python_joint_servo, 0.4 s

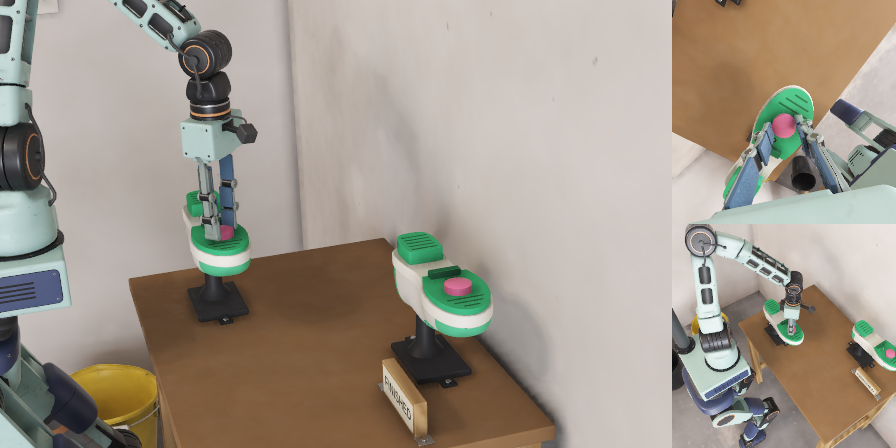R joints -69 21 -86 131 28 51 8, 355 -40 205, 0 1 -100, -68 -73 -1, 38. Torso joints 336. Camera 82 -1742 876, 25 89 -37, 96 -28 -5
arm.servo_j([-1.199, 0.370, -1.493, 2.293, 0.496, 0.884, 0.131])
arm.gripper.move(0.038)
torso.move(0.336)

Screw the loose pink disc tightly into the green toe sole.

arm.servo_j([-1.223, 0.620, -1.630, 2.290, 0.740, 1.036, 0.763])
arm.gripper.move(0.028)
